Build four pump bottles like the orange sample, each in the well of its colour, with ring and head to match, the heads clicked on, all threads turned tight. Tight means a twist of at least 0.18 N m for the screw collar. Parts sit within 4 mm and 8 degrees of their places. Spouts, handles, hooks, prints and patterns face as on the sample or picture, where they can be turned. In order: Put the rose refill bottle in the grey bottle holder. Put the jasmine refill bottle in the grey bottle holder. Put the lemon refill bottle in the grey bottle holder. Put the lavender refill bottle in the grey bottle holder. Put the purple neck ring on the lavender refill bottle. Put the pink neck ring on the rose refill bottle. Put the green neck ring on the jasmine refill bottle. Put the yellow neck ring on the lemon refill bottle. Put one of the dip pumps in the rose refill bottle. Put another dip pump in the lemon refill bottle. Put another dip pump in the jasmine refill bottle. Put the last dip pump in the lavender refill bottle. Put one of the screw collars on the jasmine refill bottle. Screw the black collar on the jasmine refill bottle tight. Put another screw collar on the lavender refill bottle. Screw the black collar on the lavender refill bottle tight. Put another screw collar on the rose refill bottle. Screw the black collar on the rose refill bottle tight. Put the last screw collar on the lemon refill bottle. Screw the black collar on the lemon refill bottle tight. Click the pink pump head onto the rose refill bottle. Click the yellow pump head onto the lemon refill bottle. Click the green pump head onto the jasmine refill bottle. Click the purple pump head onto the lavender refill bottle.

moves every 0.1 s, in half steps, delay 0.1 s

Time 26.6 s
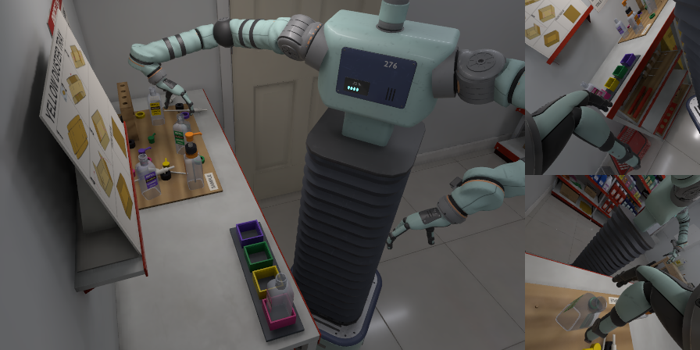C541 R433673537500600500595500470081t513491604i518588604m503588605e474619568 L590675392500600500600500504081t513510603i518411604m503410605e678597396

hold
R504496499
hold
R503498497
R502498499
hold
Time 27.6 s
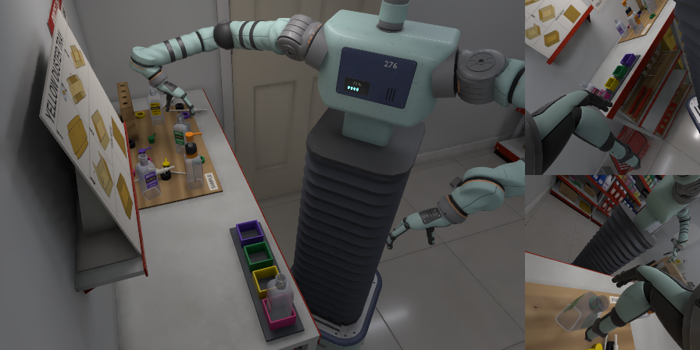C541 R433677536500600500595500469079t513494604i518586605m503586605e475620567 L590675392500600500600500504081t513510603i518411604m503410605e678597396

R504562499498504501500t499504500i500495500m500495500
R504554499t499503500m500495500
R503538500t500504500i500497500m500495500
R503520500t500504500i500496500m500495500
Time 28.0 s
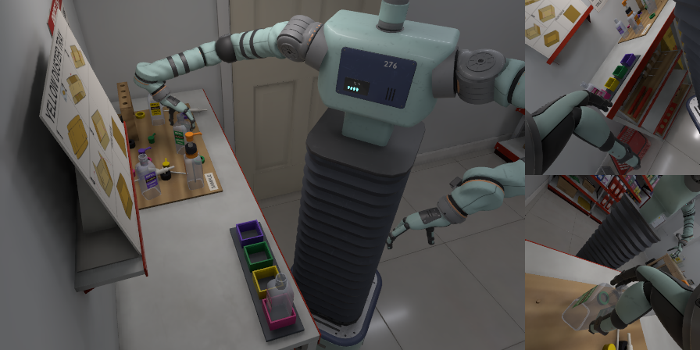C541 R433690536500600499594499467067t512500605i518580606m503580605e476631564 L590675392500600500600500504081t513510603i518411604m503410605e678597396

Rt500504500i500496500m500495500
Rt500504500m500495500
Rt500504500i500497500m500495500
Ri500496500m500495500
Rt500504500m500495500
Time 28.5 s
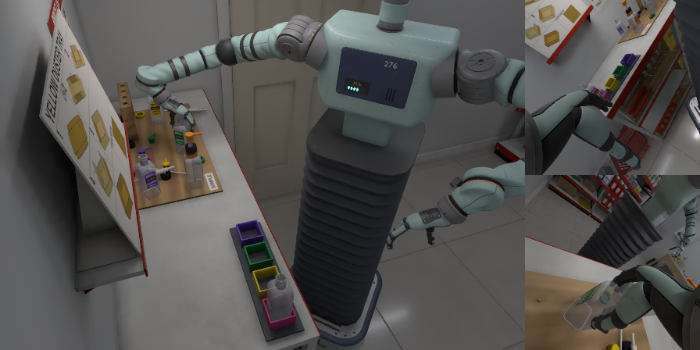C541 R434692536500600499594500467057t513505605i518575606m504574605e476633563 L590675392500600500600500504081t513510603i518411604m503410605e678597396

Ri500496500m500495500
Rt500504500i500496500m500495500
Rt500499500i500496500m500501500
Ri500496500m500501500
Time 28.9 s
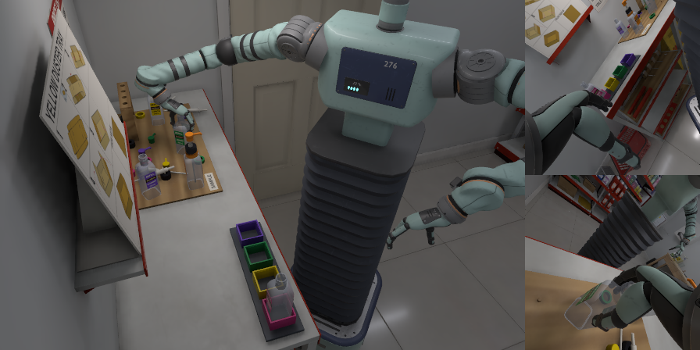C541 R434692536500600499594500467050t513507605i518571606m504569605e476633564 L590675392500600500600500504081t513510603i518411604m503410605e678597396

Ri500499500
Rt500505500i500499500m500497500
Rt500510499i500497499m500496499
Rt501513499i500494499m500495499
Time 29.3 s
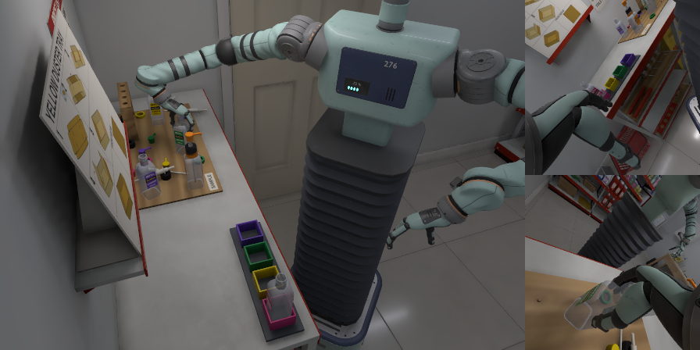C541 R434692536500600499594500467050t513507605i518569606m503569605e476633564 L590675392500600500600500504081t513510603i518411604m503410605e678597396

Rt501511499
Rt501511499i500492499m500494499
R503494500t500511499
R503482500
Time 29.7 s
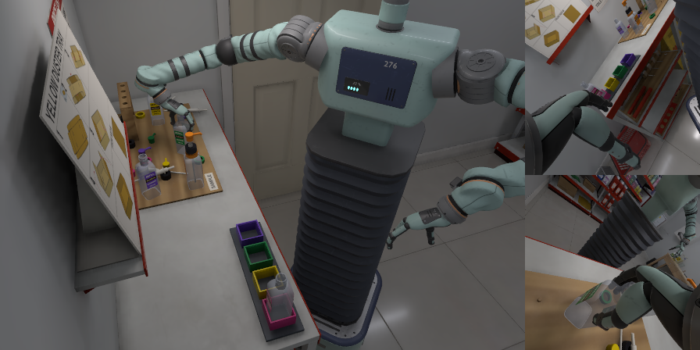C541 R434692536500600499594500467047t513509604i518568605m503568605e476633564 L590675392500600500600500504081t513510603i518411604m503410605e678597396

R504472499500504500500i500493500
R518468493500512500500
R535470485500516500500
R561472473500520500500e543500543
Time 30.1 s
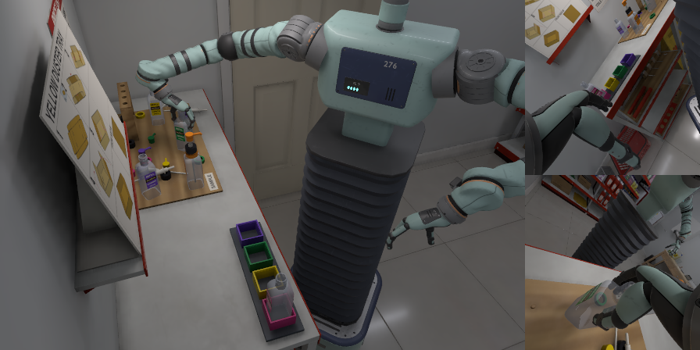C541 R436687535500600500592500462046t513509604i518568605m503568605e478630567 L590675392500600500600500504081t513510603i518411604m503410605e678597396

R582472460500522500500
R590474454499520498500
R590478448499518498500
R589482444499516498500
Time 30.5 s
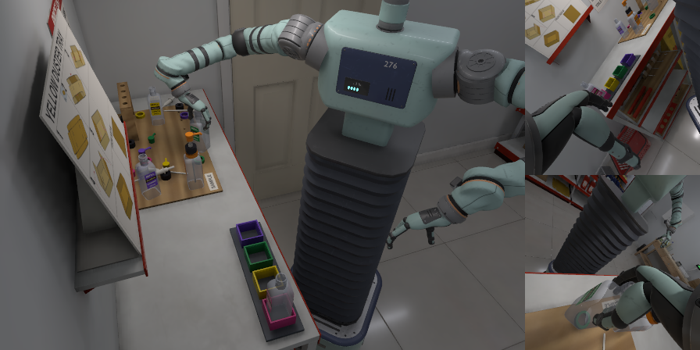C541 R453682525499600500586501448046t513509604i518568605m503568605e488630576 L590675392500600500600500504081t513510603i518411604m503410605e678597396

R585486439497514497500e536522514
R581486435497514497500e528526505
R580486430499514498500e520526499
R576488426499514498500
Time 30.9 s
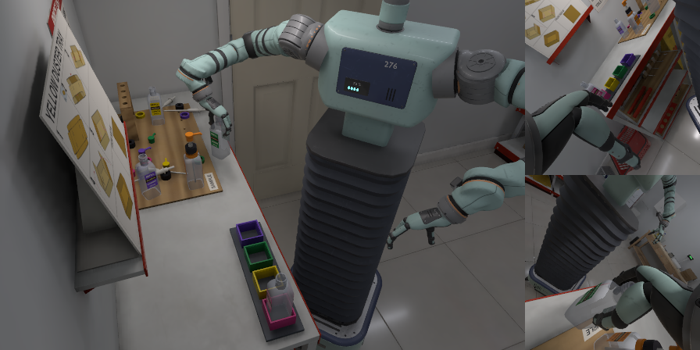C541 R471679512499600501579501439046t513509604i518568605m503568605e496633579 L590675392500600500600500504081t513510603i518411604m503410605e678597396

R572488421499514498500
R568490420499514498500
R561490415497514500500e477538462
R556490412497514500500e468542448
